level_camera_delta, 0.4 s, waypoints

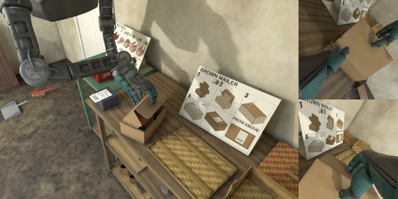R -7 635 770, 10 99 -6, 85 -11 -52, 56, tips 15 12 125, 21 82 126, 4 83 125, -12 83 122. L -150 697 850, -23 31 -92, -84 -55 3, 30, tips 55 -103 74, 27 -144 97, 4 -154 101, -17 -145 98. Base. Camera 832, 0 64 77, 100 0 0

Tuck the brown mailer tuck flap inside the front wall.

R492516504505500509499t500500500i500499500m500499500r500500500 L500500500500500500500t501500500i500499499m500500501r500501500 B500500500
